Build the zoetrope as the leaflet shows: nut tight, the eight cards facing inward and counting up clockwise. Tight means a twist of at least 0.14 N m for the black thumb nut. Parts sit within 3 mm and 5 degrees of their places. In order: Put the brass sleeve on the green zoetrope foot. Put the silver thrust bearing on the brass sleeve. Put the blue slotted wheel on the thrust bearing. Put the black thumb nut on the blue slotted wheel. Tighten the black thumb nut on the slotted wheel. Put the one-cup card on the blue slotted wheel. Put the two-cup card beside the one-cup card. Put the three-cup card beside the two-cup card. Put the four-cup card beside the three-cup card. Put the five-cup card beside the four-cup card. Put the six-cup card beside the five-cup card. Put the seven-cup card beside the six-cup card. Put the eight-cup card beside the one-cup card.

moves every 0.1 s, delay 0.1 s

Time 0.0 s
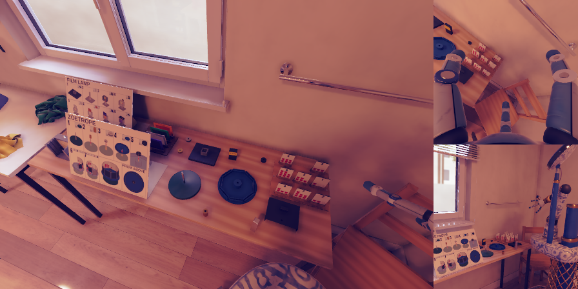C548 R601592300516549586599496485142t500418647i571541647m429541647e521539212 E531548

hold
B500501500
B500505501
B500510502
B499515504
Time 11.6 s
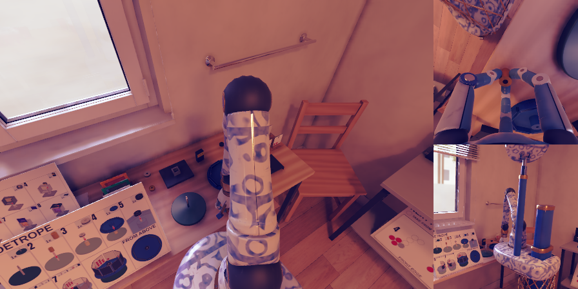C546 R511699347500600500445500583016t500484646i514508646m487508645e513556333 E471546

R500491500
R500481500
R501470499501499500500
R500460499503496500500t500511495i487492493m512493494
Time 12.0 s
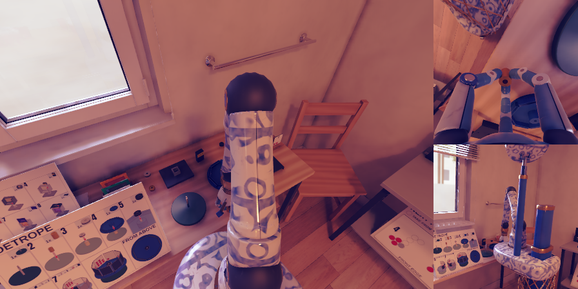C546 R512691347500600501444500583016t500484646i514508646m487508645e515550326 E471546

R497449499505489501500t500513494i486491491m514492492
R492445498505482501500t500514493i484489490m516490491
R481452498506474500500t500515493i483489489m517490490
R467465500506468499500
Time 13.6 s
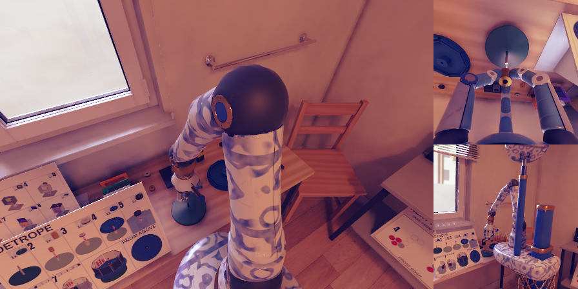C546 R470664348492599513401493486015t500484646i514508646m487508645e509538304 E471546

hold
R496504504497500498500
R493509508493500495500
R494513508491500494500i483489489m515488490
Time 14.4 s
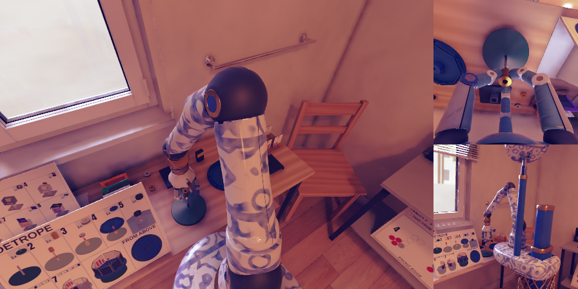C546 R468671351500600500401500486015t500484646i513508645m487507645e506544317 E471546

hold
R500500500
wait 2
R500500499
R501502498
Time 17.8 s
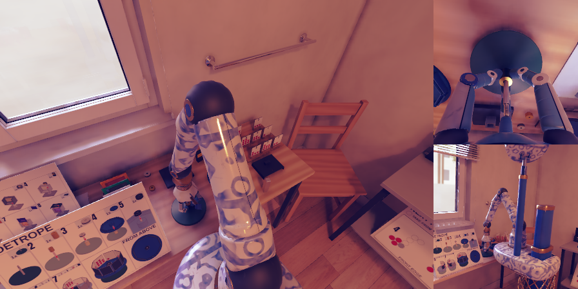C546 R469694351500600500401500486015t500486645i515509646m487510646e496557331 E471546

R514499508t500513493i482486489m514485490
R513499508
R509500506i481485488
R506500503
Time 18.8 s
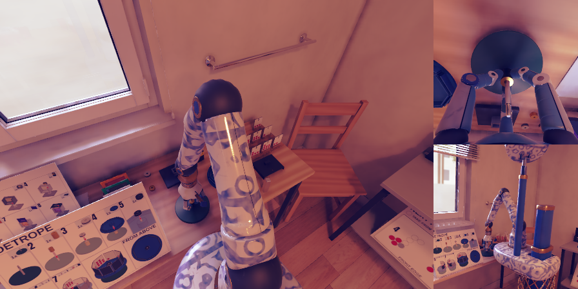C546 R473694353499600500401499486015t500486645i515509646m487509646e499557331 E471546

R502500501
R500500500500500500500
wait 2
Ri481488489
R500500500
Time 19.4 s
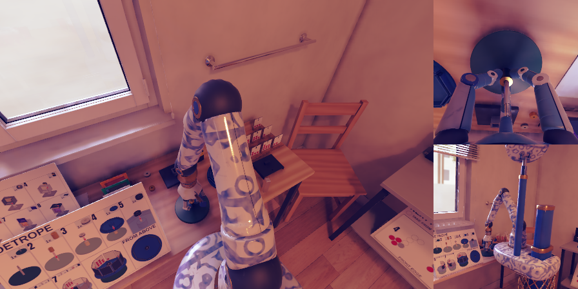C546 R472694353499600500401499486015t500485645i514508646m487508646e499557331 E471546

hold
hold
hold
R503500502t500511494i486491491m513490492
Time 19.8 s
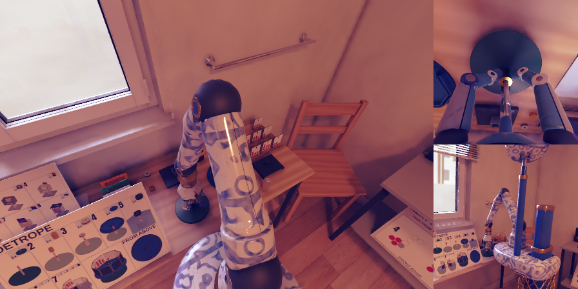C546 R472694353499600500401499486015t500485646i514508646m486508646e499557331 E471546

R505500503500500499500t500504498i494496497m505496497
R505500503t500499500i500499500m499500500
Rt500498501i500499500
R503500502t500497501i500499500m498499500
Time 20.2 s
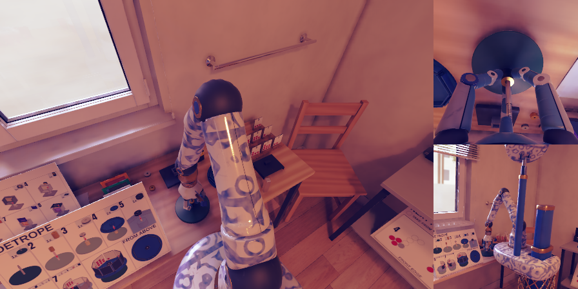C546 R474694354500600500401500486020t500485645i517511647m485510646e499557332 E471546

R501499501500501500500t500496501i500500499m498499500
R500491501t500494500i502501498m496502499
R500481501t500488500i508504498m491505500
R501469500500499500500t500488500i511506498m490506500
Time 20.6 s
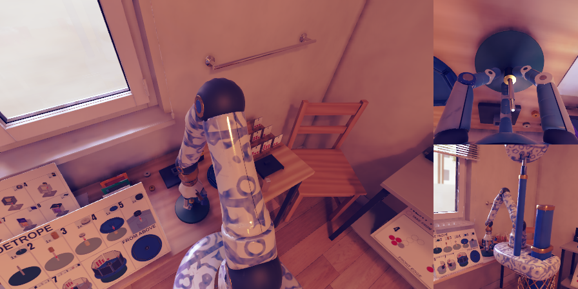C546 R474690354500600500401500487030t500478646i521512646m481511646e502554329 E471546

R499458500t500491501i509505500
R491451502504499502500i504502501
R480452504508498505500i500500501m498501500
R466469508514497509500t500499500
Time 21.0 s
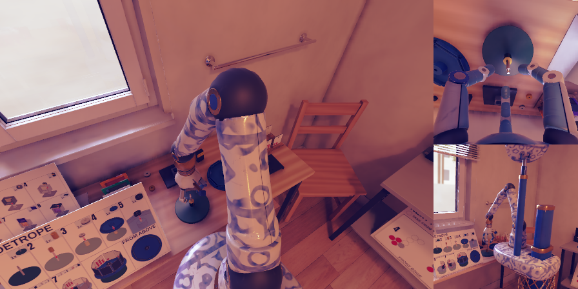C546 R470670355496600507401497485047t500469647i529516646m473515646e508543316 E471546

R457488511517496512500
R458498511513497510500
R465501509507498507500
R475501507503499504500
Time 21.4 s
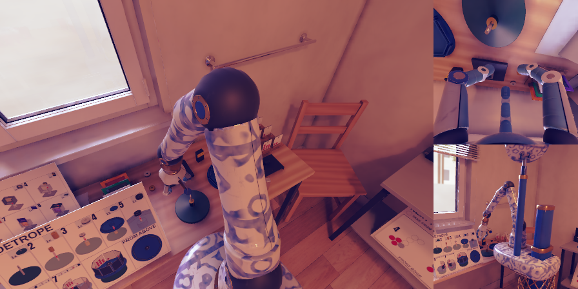C546 R453667360483595524403488479048t500468647i528516647m473516646e500543312 E471546

R485501504
R493500502
hold
hold
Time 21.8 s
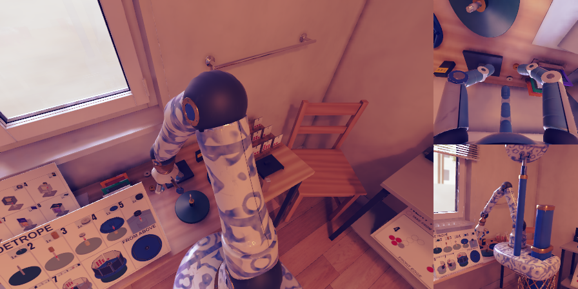C546 R448667361481595525403486479048t500468647i528516647m473516646e498544313 E471546

hold
B502496500
B507485500
B513471500
B517461500
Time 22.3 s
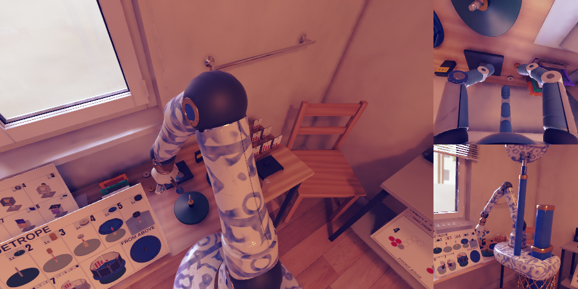C546 R449667362481595525403487479048t500468647i528516647m473516646e500543315 E471546

B518459500
B516466500
B510479500
hold
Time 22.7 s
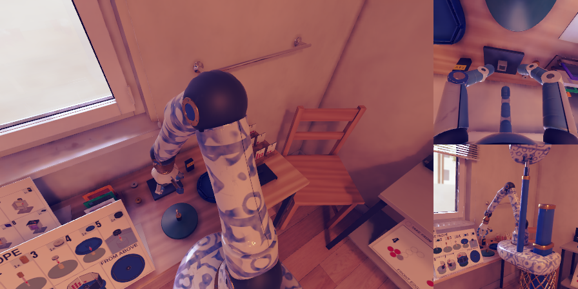C546 R448667361481595525403486479048t500468647i528516647m473516646e498544312 E471546

hold
hold
R500500501
hold
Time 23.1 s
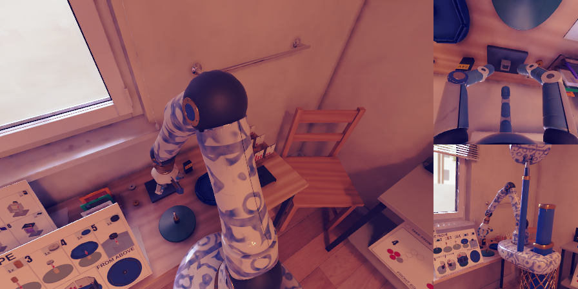C546 R448667361481595525403486479048t500468647i528516647m473516646e498544312 E471546

hold
hold
hold
R493500502500500501500
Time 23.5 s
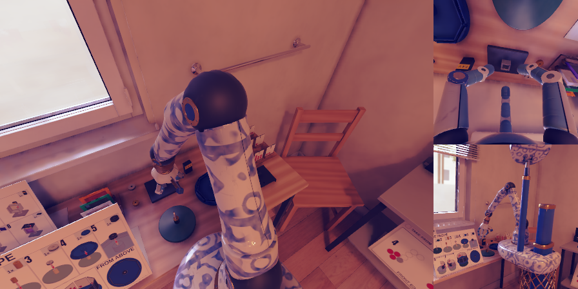C546 R448667361481595525403486479048t500468647i528516647m473516646e498544313 E471546

R485500505500499502500
R475501508500499502500
R467501510
R457502513501501501500
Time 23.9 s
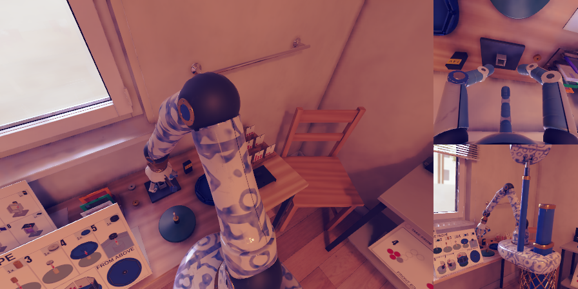C546 R438668365479595525404484478048t500468647i528516647m473516646e494547316 E471546

R450502516501501500500
R447504517500501498500
R448507516499502496500
R456516513498502496500
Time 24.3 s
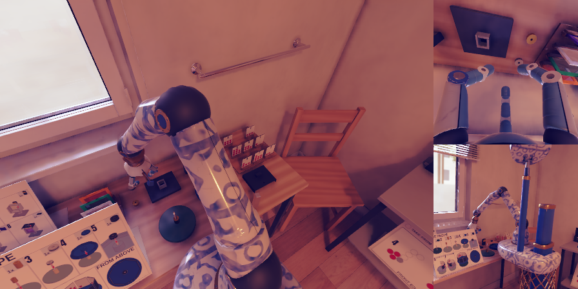C546 R416670372483596524403488480048t500468647i528516647m473516646e480558323 E471546

R468525510497502497500
R481527507498502499500
R490525504499501500500
R497519501
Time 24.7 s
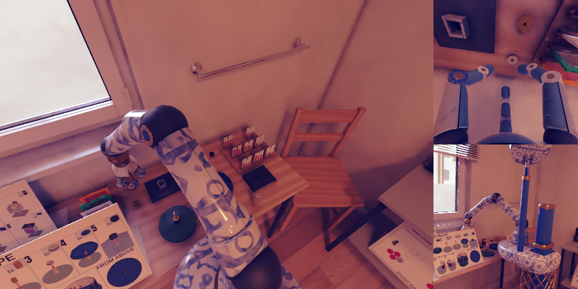C546 R406681375487597521402490483048t500468647i528516647m473516646e471571328 E471546

R500512500500501500500
R500505500
hold
hold
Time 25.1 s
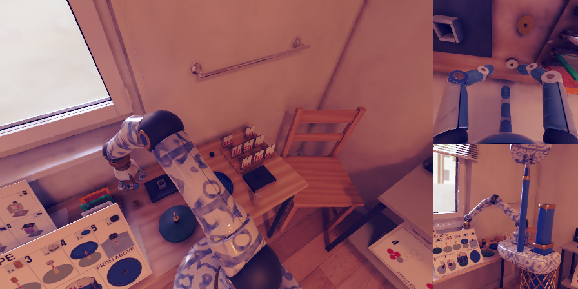C546 R406684375487597521402490484048t500468647i528516647m473516646e469573329 E471546

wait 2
R493504503498498498500
R486510506496496496500
R483519508493494495500
R486525507492493494500
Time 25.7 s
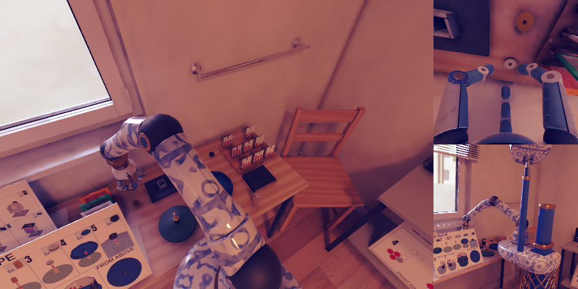C546 R402687376490598516402494480048t500468647i528516647m473516646e466583333 E471546

R492526504495495496500
R497522501
R500515500500500500500
R501509500
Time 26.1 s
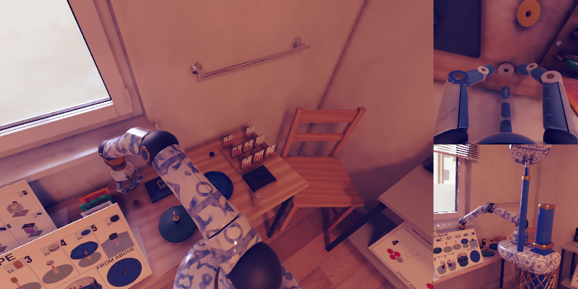C546 R399697377495599509403497475048t500468647i528516647m473516646e463595335 E471546

R500505500
R500501500
hold
hold
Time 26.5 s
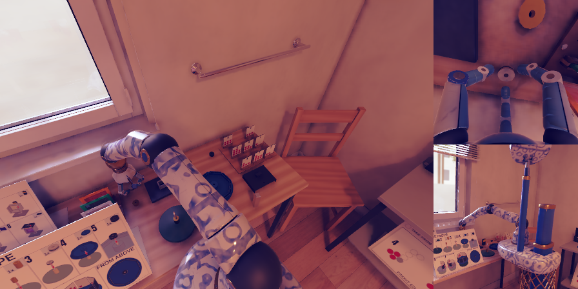C546 R399699377495599509403497475048t500468647i528516647m473516646e463596335 E471546

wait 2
R500501500
R501502500
R501502500
R500502500
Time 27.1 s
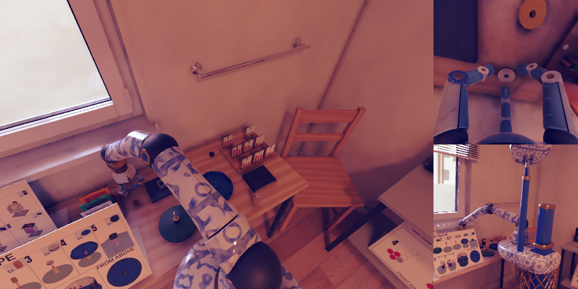C546 R399700377495599509403497475048t500468647i528516647m473516646e463596336 E471546

R500503499
R500503499
R500499500
R500499501
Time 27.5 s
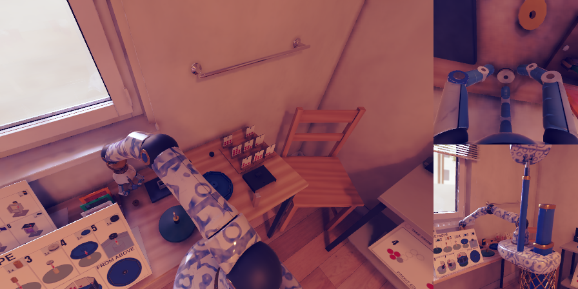C546 R399700377495599509403497475047t500468647i527516646m473516646e462596336 E471546

hold
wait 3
Rt500504500i497498500m503499500
Rt500510500i492495500m508496500
Rt500512500i490494500m510495500
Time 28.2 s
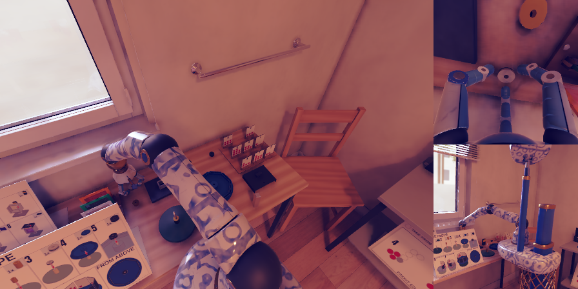C546 R399700377495599509403497475044t500470647i526515647m474515646e462596336 E471546

Rt500505500i493496500m507496500
Rt500507498i491495497m508495497
Rt500512494i484491491m515491492
R501500500t500518490i478487486m521488487
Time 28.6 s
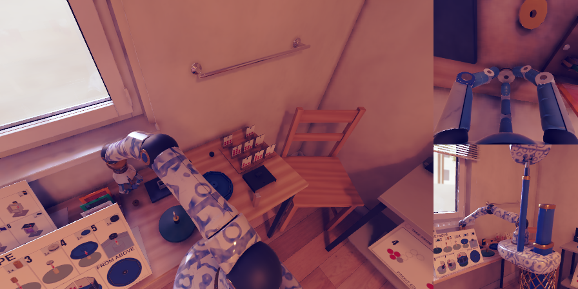C546 R399700377495599509403497475026t500479646i519511647m482510646e462596335 E471546

Rt500517491m519490489
Rt500518491i478486486m519491489
Rt500518491i478484485m520490488
hold
hold
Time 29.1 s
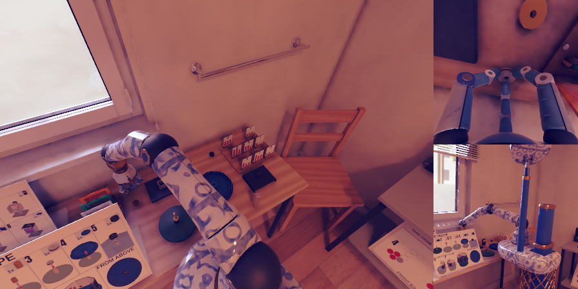C546 R399700378494599509403497475022t500481645i517511645m484508644e463596336 E471546

R503501495m520491488
R506501490
R507501488
R507501489
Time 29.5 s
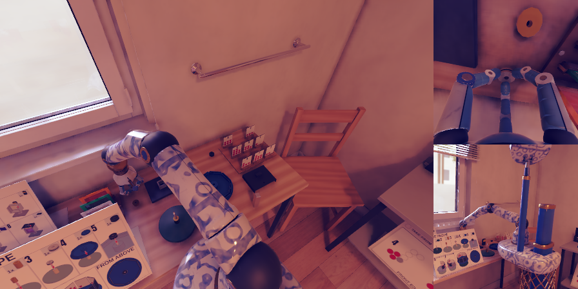C546 R401700374494599509403497475022t500481645i517511645m484508644e463592335 E471546

R505501491i478483485m521491488
R504501494t500516492i481484487m518493490
R502501497t500518491i479482485m521492488
hold
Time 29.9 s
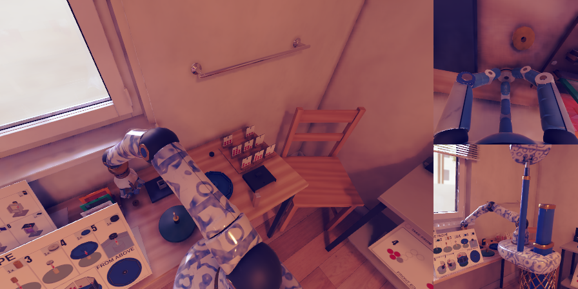C546 R403700372494599509403497475022t500481645i517511645m484509644e464590334 E471546

hold
Rm520491489
Rt500514493i483487489m515493492
Rt500505498i494495497m505498498
R500501500498500499500t500499500i501500500m499500500
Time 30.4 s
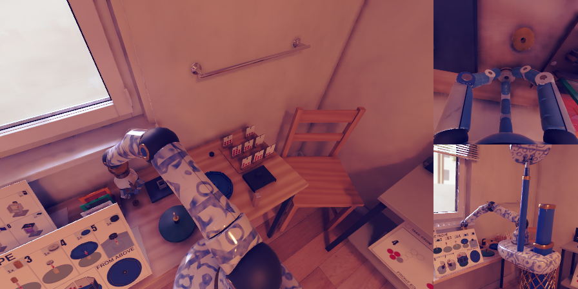C546 R403700372494599509403497475022t500481645i518511645m485509644e464590334 E471546

R500500499497500498500t500499500i501500500m499501500
R500499499497500498500t500498500i501500500m498501500
R500499500496500498500t500498500i501501500m497502501
R500498501495500497500t500494500i505503500m494504501
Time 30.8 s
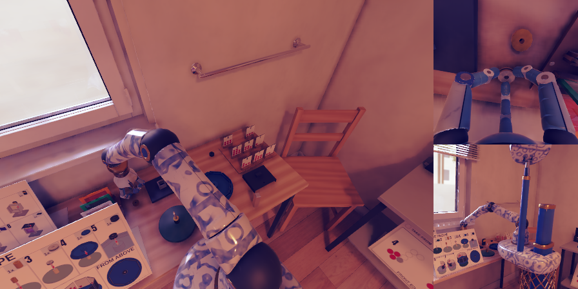C546 R403700371497600504403498476027t500478646i520511646m483509644e464592335 E471546

R500498501496500497500t500491500i507504500m491505501
R500498500497500498500t500492501m492505502
Ri504502501
Rm497502501
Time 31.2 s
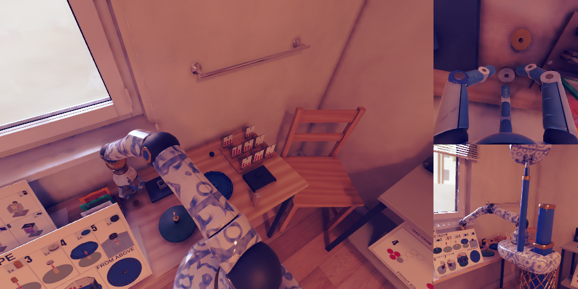C546 R403699371500600499403500476044t500469646i526515646m474515646e463595336 E471546

Rt500499500
hold
R500500500
R499501499
R499502499
R500503500
